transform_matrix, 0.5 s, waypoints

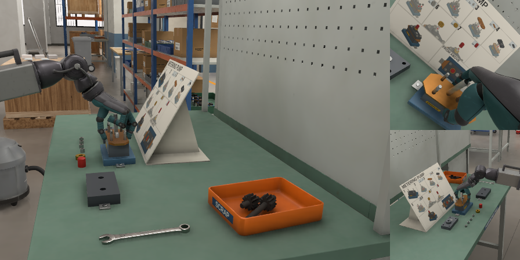R 650 344 70, 1 0 -100, 96 27 1, 56, tips 15 12 122, 24 83 123, 6 83 123, -8 29 64, -18 31 56. Base. Camera 848 -760 388, 3 96 -26, 100 -2 3
matrix: -0.274 0.962 0.009 0.650 0.962 0.274 0.002 0.344 0.000 0.010 -1.000 0.070; gripper: 0.056; thumb: 0.015 0.012 0.122; index: 0.024 0.083 0.123; middle: 0.006 0.083 0.123; ring: -0.008 0.029 0.064; little: -0.018 0.031 0.056
base: 0.000 0.000 0.000

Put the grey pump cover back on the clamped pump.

matrix: -0.267 0.964 0.010 0.650 0.964 0.267 0.004 0.344 0.001 0.010 -1.000 0.070; gripper: 0.073; thumb: 0.015 0.004 0.122; index: 0.023 0.091 0.123; middle: 0.006 0.091 0.123; ring: -0.008 0.029 0.071; little: -0.017 0.032 0.067
